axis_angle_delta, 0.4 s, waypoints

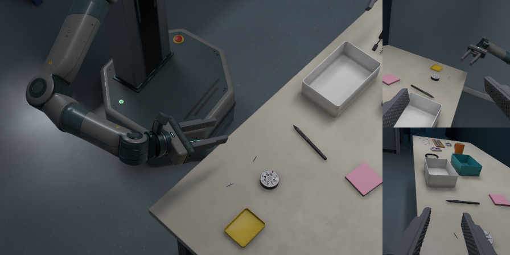R 567 -453 164, 42 82 -39, 90 -44 3, 52. L 655 101 267, 8 -98 -19, -91 -15 39, 128. Camera 1077 -1206 1640, -33 42 -85, 81 58 -3

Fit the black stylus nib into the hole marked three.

right position: 5.4 1.6 -3.8; rotation: -0.32 0.10 0.94 13.7; gripper: 3.3
left position: 0.0 0.1 0.0; rotation: -0.82 -0.51 -0.27 0.1
